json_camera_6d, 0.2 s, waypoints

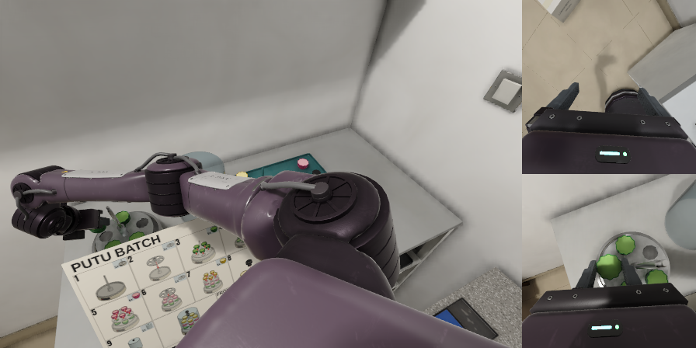R -469 139 728, -8 23 97, 99 -10 10, 45. L -566 556 379, -10 68 73, 40 -64 65, 110. Base. Head -66 45. Camera 748, 0 -71 -70
{"right": {"position": [-0.469, 0.139, 0.728], "rotation": [-0.118, -0.968, 0.222, 0.990, -0.097, 0.103], "gripper": 0.045}, "left": {"position": [-0.566, 0.556, 0.379], "rotation": [-0.910, -0.359, 0.208, 0.402, -0.644, 0.651], "gripper": 0.110}, "base": [0.000, 0.000, 0.000], "head": [-1.157, 0.779]}

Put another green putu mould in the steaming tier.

{"right": {"position": [-0.469, 0.158, 0.741], "rotation": [-0.119, -0.967, 0.223, 0.990, -0.097, 0.106], "gripper": 0.039}, "left": {"position": [-0.566, 0.556, 0.379], "rotation": [-0.910, -0.359, 0.208, 0.402, -0.643, 0.652], "gripper": 0.110}, "base": [0.000, 0.000, 0.000], "head": [-1.156, 0.780]}
